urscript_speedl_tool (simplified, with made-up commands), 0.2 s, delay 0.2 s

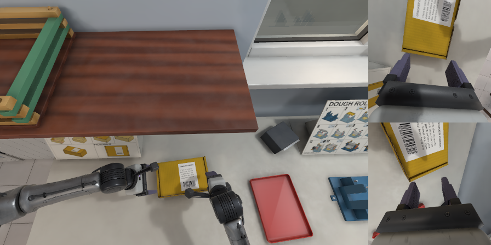R 107 703 98, -9 85 52, -14 -53 84, 51. L -134 698 103, 49 87 9, 17 1 -99, 80. Base. Head 0 63. Camera 846, 0 89 45, 100 0 0

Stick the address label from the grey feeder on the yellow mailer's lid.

right: speedl(in_tool([-0.018, 0.001, -0.006, 0.00, 0.00, 0.00]), a=5)
right: rq_move(92)
left: speedl(in_tool([-0.012, 0.004, -0.009, 0.00, 0.00, 0.00]), a=5)
left: rq_move(38)
set_base([0.000, 0.000, 0.00])
set_head([0.00, 0.00])
